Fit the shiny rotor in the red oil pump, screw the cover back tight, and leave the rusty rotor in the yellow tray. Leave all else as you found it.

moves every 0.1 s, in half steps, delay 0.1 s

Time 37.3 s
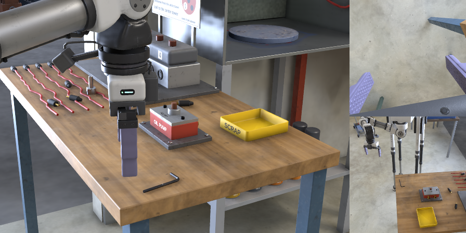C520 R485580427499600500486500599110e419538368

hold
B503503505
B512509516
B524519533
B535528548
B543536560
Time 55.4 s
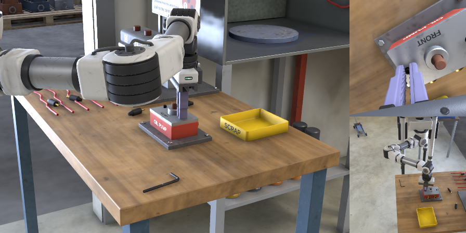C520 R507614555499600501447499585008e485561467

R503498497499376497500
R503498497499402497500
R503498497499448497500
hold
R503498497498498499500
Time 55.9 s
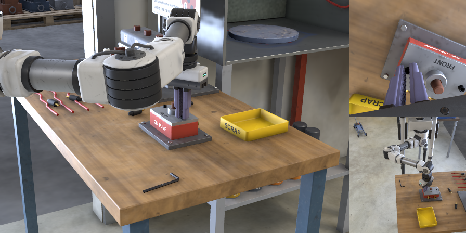C520 R508614555500600501410499544008e485562467

hold
hold
R500500500500500500500
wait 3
R503500499500504500510
R503500497501508498507
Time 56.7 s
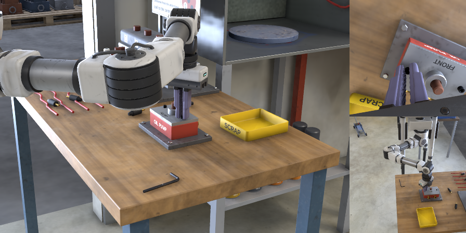C520 R508614555499600500410499544008e485562467

R503500497501514498500
R503500499500524500500
R500500500500550500500
R499500502500576500500
R500500500500600500500
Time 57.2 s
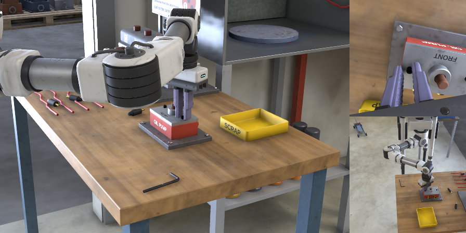C520 R508614555500600500430500572015e485561467

R500500500501616503500
R500500500502624501500
R500500500502626501500
R500500500500626500500
R500500500502626501500e499490502
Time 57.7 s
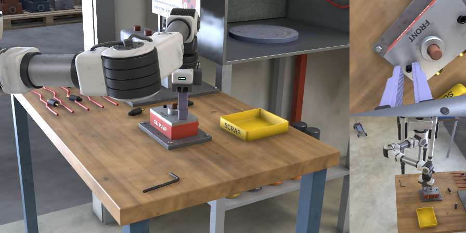C520 R508614555500600500529500596015e484557467

R500500500502626501500
R498500499502626501500
R500500500502626501500
R500500500502626501500
R500500500502626501500
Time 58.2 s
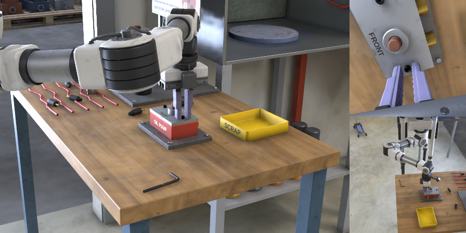C520 R508614555500600500599500516015e484554467

R500500500499626502500e499488502
R500500500499624502500
R500500500500624500500
R500500500502626501500
R499500502502626501500
